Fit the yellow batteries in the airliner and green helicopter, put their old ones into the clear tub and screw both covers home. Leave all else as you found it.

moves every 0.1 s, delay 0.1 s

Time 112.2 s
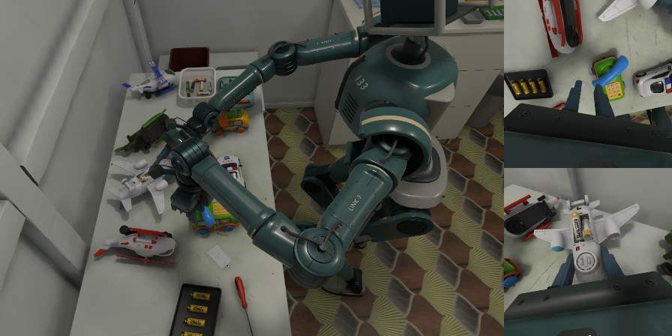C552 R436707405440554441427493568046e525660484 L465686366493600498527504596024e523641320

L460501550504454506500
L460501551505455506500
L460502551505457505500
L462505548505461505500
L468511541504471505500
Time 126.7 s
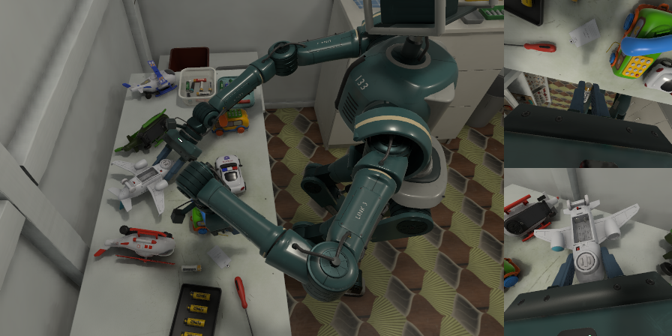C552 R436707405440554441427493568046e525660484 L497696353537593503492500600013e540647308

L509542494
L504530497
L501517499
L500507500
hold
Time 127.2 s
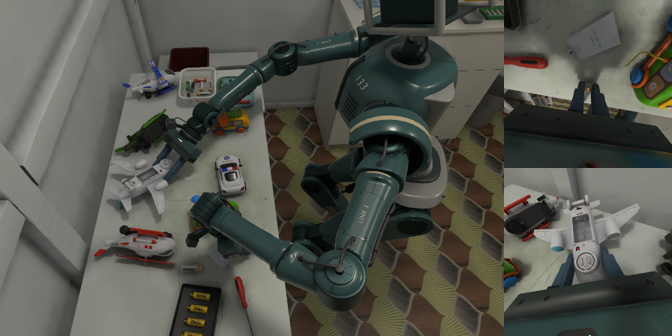C552 R436707405440554441427493568046e525660484 L500712350537593503493500600013e542649307

hold
hold
L500500500
L500501499
L500503499
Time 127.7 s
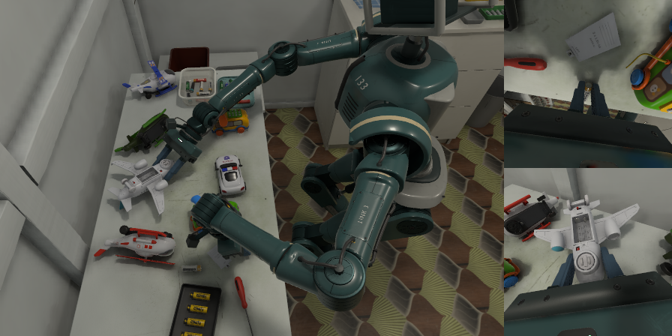C552 R436707405440554441427493568046e525660484 L500713350537593503493500600013e542649307

L500505500
L499505500
L499504500
L500500500
hold
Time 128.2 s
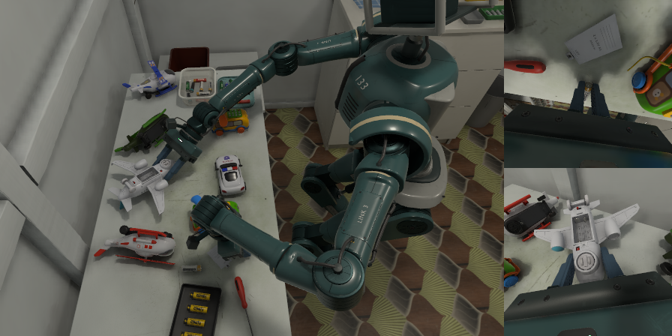C552 R436707405440554441427493568046e525660484 L501714350537593503493500600013e541650307

L500500500500500500500
hold
hold
hold
L500500500500500500514
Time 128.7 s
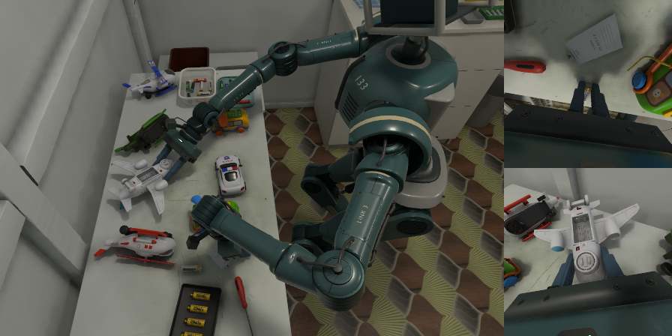C552 R436707405440554441427493568046e525660484 L501714350537593503493500600013e541650307

L499500500500500500508
hold
hold
hold
hold
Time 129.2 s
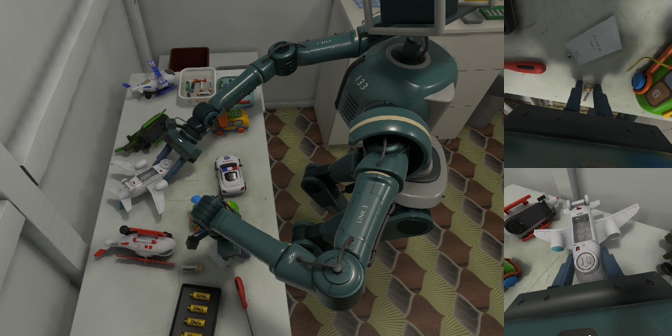C552 R436707405440554441427493568046e525660484 L500714350537593503493500600021e541650307

L501496500
L501490500500500500503
L501479500
L500468500
L499458498
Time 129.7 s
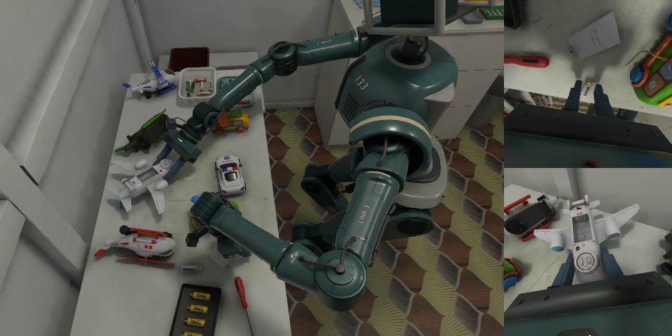C552 R436707405440554441427493568046e525660484 L501709350537593503493500600024e542649307

L497453493
L491459482500501500500
L484469470500502501500
Re500501500 L478482460500504503500e502493499
L474492452500505505503e502494499
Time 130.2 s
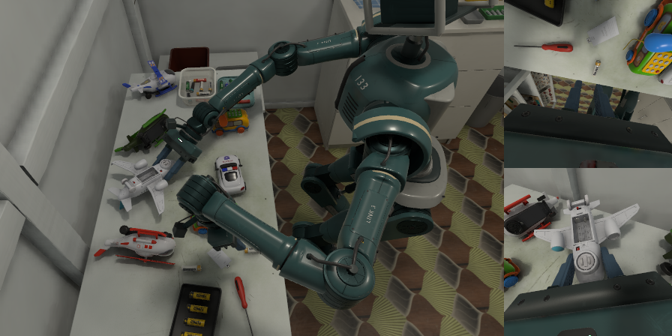C552 R436707405440554441427493568046e525660484 L495686340536593502495499600024e543645306

L472498447499506506500e500497501
L472501447499506507496e497499501
L472504448499506507495e494499504
L473508451499506506500e491499505
L477518457499505505505
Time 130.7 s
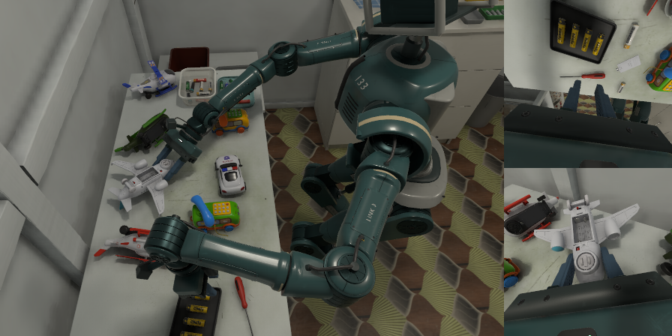C552 R436707405440554441427493568046e525660484 L482686314526597500504499600027e542644307

L481529465499503504500
L487535476498502502500
L492535486
L497527493
L499516498
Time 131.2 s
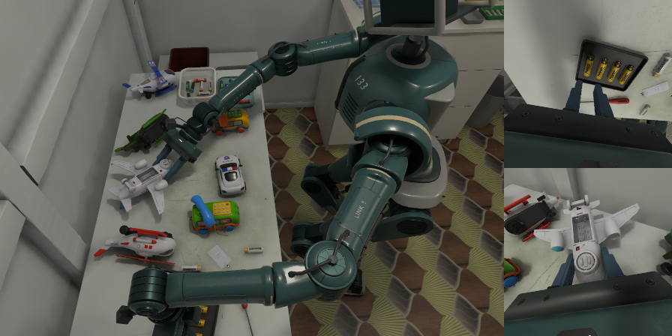C552 R436707405440554441427493568046e525660484 L473702298522598498510500600022e536647310

L499507500
hold
hold
hold
L494504500
